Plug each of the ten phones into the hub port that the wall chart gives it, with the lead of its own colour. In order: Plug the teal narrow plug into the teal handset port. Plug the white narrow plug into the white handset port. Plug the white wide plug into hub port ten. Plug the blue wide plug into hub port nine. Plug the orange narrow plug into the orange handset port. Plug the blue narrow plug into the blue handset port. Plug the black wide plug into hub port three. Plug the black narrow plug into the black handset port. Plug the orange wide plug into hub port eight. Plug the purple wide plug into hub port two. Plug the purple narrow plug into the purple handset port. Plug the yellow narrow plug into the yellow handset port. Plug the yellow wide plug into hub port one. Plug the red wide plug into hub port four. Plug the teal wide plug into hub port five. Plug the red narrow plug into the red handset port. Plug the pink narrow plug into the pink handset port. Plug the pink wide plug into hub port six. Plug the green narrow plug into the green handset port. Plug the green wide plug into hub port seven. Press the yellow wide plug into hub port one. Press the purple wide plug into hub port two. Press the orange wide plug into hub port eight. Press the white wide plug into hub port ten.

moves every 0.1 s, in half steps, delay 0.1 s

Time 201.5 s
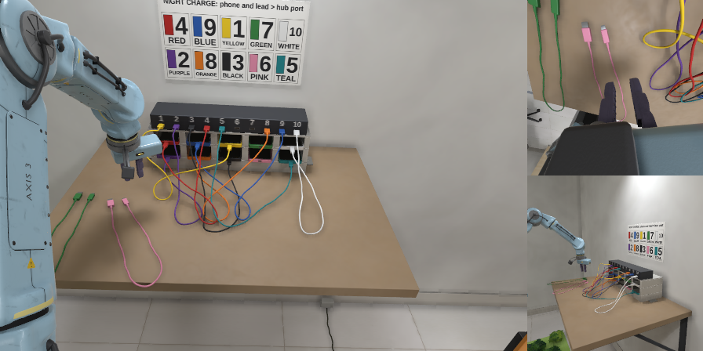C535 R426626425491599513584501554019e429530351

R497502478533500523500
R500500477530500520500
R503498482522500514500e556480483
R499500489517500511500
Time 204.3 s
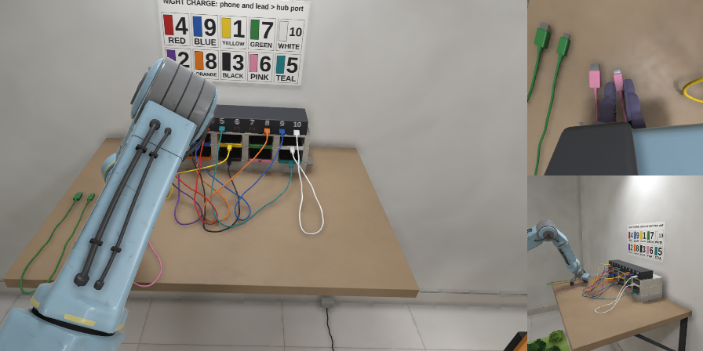C535 R416651433466579551584501554011e472552366

R509478489492500494500
R511464483489500494500
R512456481489500494500
R513454483490500493500
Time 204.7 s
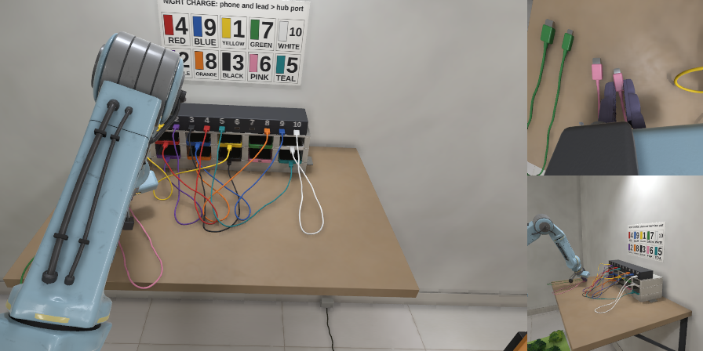C535 R418646431469583546584501554011e462543363

R517450481490502493500e409444455
R542446472492510494500e449446448
R568444464494516495500
R579446460497520498500
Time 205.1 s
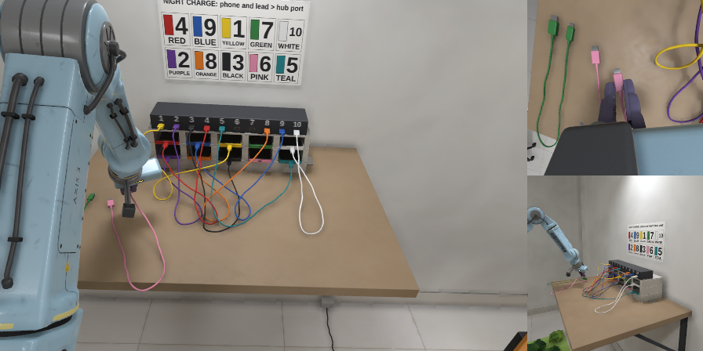C535 R425635425475587543587501550011e445530353

R582452462500522500500
R588456464502524501500
R592460470502524501500
R593464478502522501500
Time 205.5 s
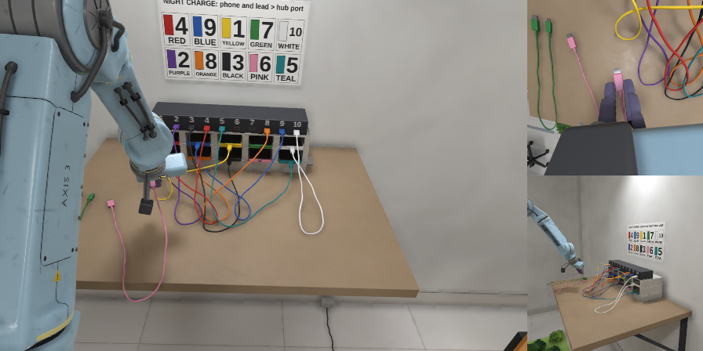C535 R443624417482587546594501534011e450520340

R600470488503522502500
R600476498504520501500
R602482508504520501500e529498492
R601484512507520500500e528502499
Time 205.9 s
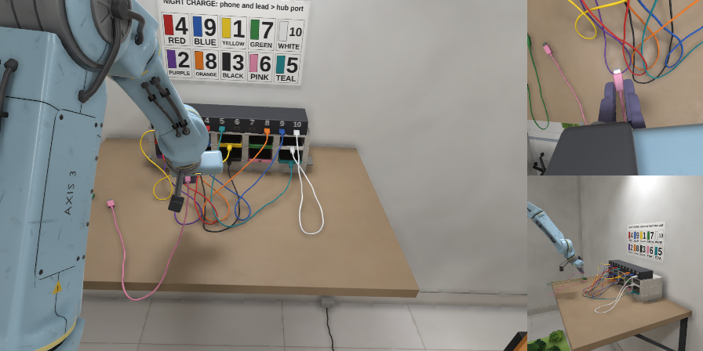C535 R464618415489585551598501519011e457516334

R601484517507520500500e532506504
R598484527506518499500
R588484543506516499500
R566484566507512500500
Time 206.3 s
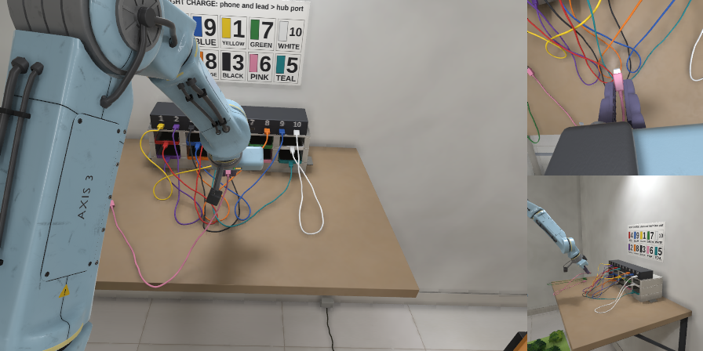C535 R486614420496583556600501505011e463518335

R547486584507508500500
R528488598
R516488603503502500500
R511488604506500499500
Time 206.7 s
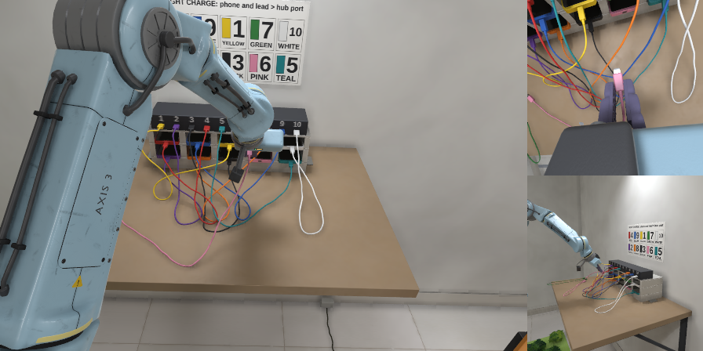C535 R496611438499581559600501500011e465525345

R512492600506500499500
R510504586
R506522570503500500500
R504556544
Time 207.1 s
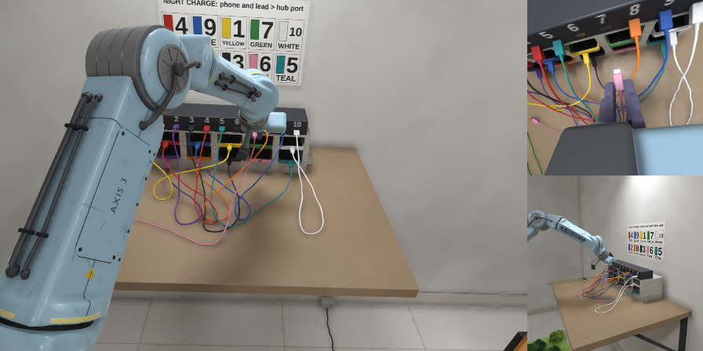C535 R498611458499580561600501500011e464538359

R503584520e515548529
R501596508e518546526
R504594508e522546524
R511580511
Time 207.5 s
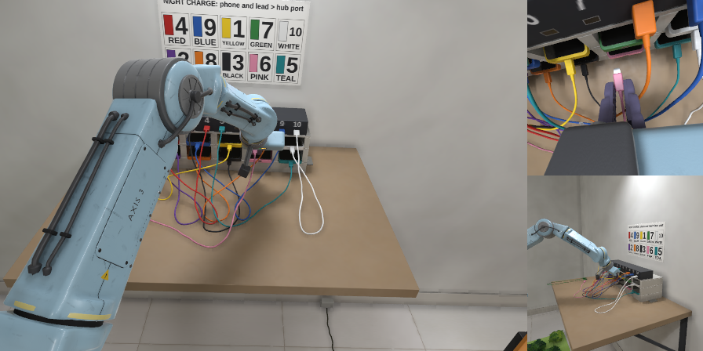C535 R499629463499579561600501500011e467550366

R516558515
R516536515
R513522513
hold
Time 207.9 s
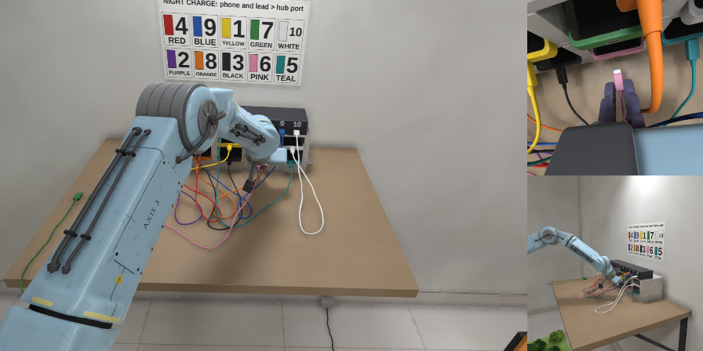C535 R502640466499579561600501500011e472559371

hold
hold
hold
hold
R503502510
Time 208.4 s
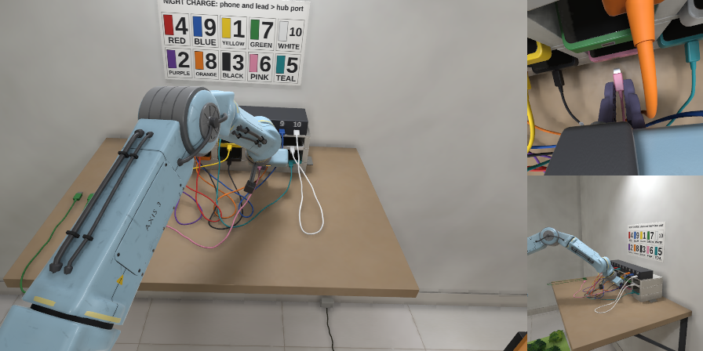C535 R503641467499579561600501500011e472561371

R503502520
R501502521
R499498514
R500500513
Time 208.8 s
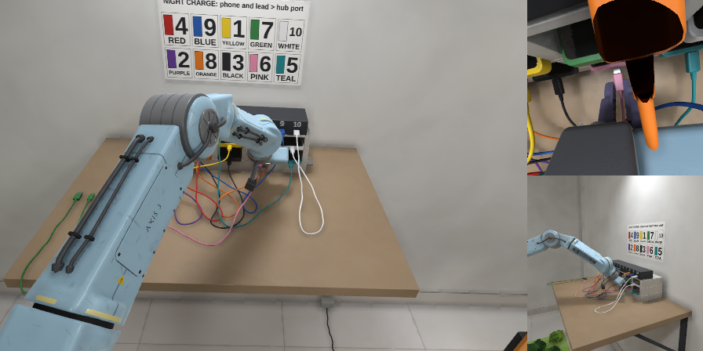C535 R503641470499579561600501500011e472564373

R498500516
R500500520
R500500523
hold
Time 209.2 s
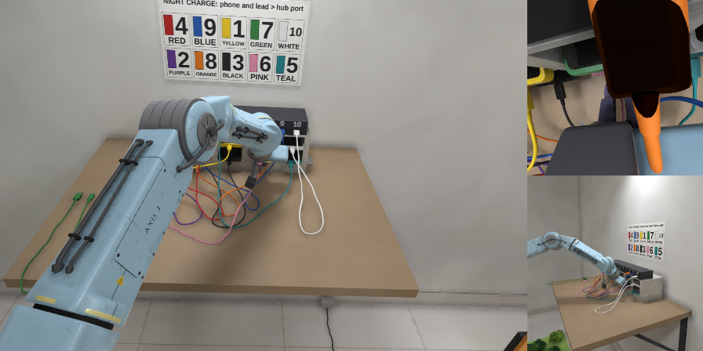C535 R503641472499580561600502500011e471567374

hold
hold
R500500507
R502498501503500500510
R500498500503500500508
